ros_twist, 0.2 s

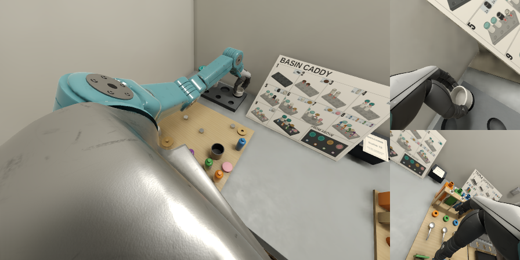R 461 -371 201, 1 0 -100, 100 0 1, 96, tips 15 -12 123, 21 106 124, 4 106 125. L 654 417 66, 0 0 -100, -100 1 0, 47, tips 15 -15 124, 22 -77 125, 4 -76 125. Base. Camera 106 59 539, 32 47 -82, 83 -56 0

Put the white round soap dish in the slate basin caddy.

right_twist: {linear: {x: 0.000, y: 0.000, z: 0.000}, angular: {x: 0.00, y: 0.00, z: 0.00}}
right_gripper: {position: 0.096}
right_thumb: {thumb_x: 0.000, thumb_y: 0.000, thumb_z: 0.000}
right_index: {index_x: 0.000, index_y: 0.000, index_z: 0.000}
right_middle: {middle_x: 0.000, middle_y: 0.000, middle_z: 0.000}
left_twist: {linear: {x: 0.007, y: 0.002, z: -0.015}, angular: {x: 0.00, y: 0.00, z: 0.00}}
left_gripper: {position: 0.032}
left_thumb: {thumb_x: 0.000, thumb_y: 0.000, thumb_z: 0.000}
left_index: {index_x: 0.000, index_y: 0.000, index_z: 0.000}
left_middle: {middle_x: 0.000, middle_y: 0.000, middle_z: 0.000}
cmd_vel: {linear: {x: 0.000, y: 0.000}, angular: {z: 0.00}}
